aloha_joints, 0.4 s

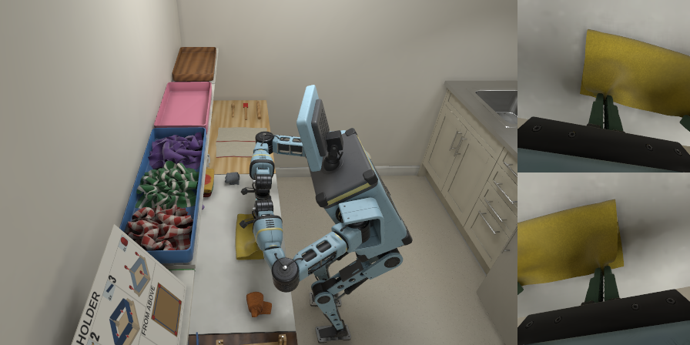R joints 119 25 -90 116 83 -90 92, 428 -57 58, 5 1 -100, -2 -100 -1, 4. L joints 109 34 -79 120 79 -98 83, 437 112 59, 5 -1 -100, 0 -100 1, 4. Torso joints 317. Base. Camera 518 1239 1348, -5 -78 -62, -100 5 2
[1.902, 0.592, -1.373, 2.088, 1.370, -1.709, 1.452, 0.04, 2.068, 0.437, -1.563, 2.021, 1.447, -1.573, 1.600, 0.04, 0.317, 0.000, 0.000, 0.000]

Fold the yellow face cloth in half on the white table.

[1.853, 0.595, -1.394, 2.086, 1.363, -1.691, 1.452, 0.05, 2.019, 0.435, -1.582, 2.012, 1.445, -1.556, 1.596, 0.05, 0.317, 0.000, 0.000, 0.000]
